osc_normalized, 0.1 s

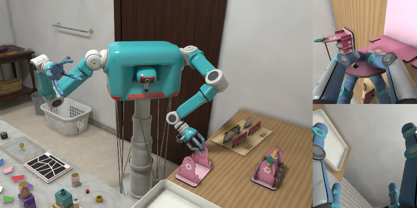R 358 -413 482, 83 56 -7, 55 -76 35, 126, tips 0 -73 123, 72 0 123, 0 72 123, -72 0 123. L 464 210 108, 62 55 -56, 14 -78 -61, 2, tips 0 7 122, 8 0 123, 0 -8 123, -8 0 123. Base. Camera 1455 -329 853, -87 25 -42, 26 97 4

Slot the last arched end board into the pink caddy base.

[0.000, 0.000, 0.000, 0.000, 0.000, 0.000, -1.00, 0.000, 0.000, 0.000, 0.000, 0.000, 0.000, 0.000, 0.000, 0.000, 0.000, 0.000, 0.000, 0.000, 0.000, 0.000, 0.000, 0.000, 0.000, 1.00, 0.000, 0.094, 0.060, 0.156, -0.003, 0.128, 0.000, -0.153, 0.125, -0.150, -0.003, 0.110, 0.000, 0.000, 0.000]
